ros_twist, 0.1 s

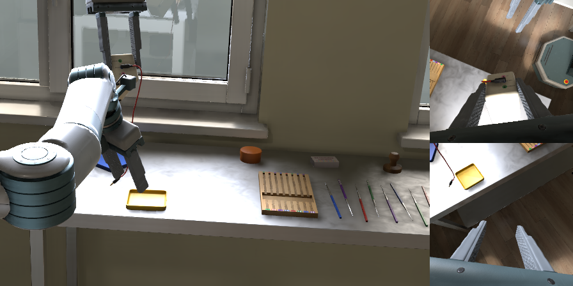R 574 225 196, 22 43 -87, 78 -62 -11, 60. L 522 462 372, 15 -29 -95, -86 -51 2, 60. Camera 746 -1119 786, 0 94 -35, 100 2 6

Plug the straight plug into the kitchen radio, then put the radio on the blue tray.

right_twist: {linear: {x: -0.100, y: 0.170, z: -0.073}, angular: {x: 0.27, y: -0.35, z: 0.78}}
right_gripper: {position: 0.060}
left_twist: {linear: {x: -0.049, y: -0.153, z: 0.019}, angular: {x: -0.17, y: -0.15, z: -0.16}}
left_gripper: {position: 0.050}
